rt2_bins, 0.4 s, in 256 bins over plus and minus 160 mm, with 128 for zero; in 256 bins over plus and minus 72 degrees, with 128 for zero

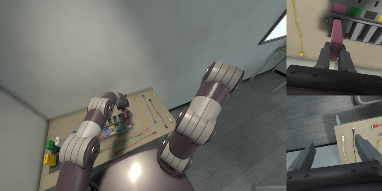R 239 -500 266, 0 0 -100, 0 100 0, 94. L 555 -79 147, 23 0 -97, -1 100 0, 22. Base. Camera 15 -34 913, 61 -26 -75, -39 -92 0

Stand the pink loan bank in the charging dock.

0 128 128 128 128 128 128 0 129 128 98 128 128 128 255 128 128 128
